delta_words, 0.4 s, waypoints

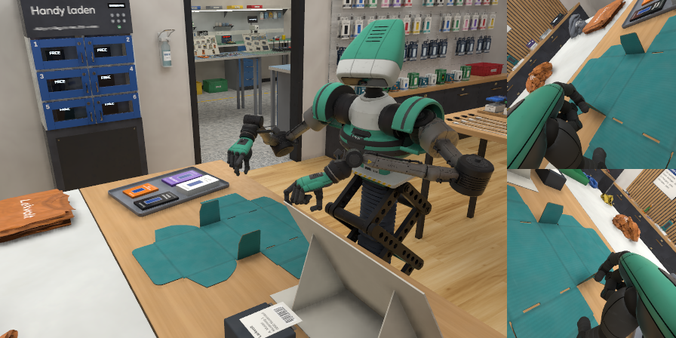R -53 570 1453, -10 97 -21, -38 -24 -89, 36, tips 15 12 112, 15 82 112, 6 44 74, -10 40 66, -21 39 60. L 133 572 1169, -24 97 0, 97 24 0, 36, tips 15 -12 112, 15 -81 113, 6 -44 74, -10 -40 66, -21 -39 60. Base. Camera 706, -1 35 94, 100 2 0

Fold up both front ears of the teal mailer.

R right 46 down 67 away 67 tipaway 4 ccw 1 tipright 2 open 1t500500500m500500500l500500500 L right 80 down 67 away 17 tipaway 1 cw 1 tipright 4t500500499i500500500m500500500l500500500 B500500500
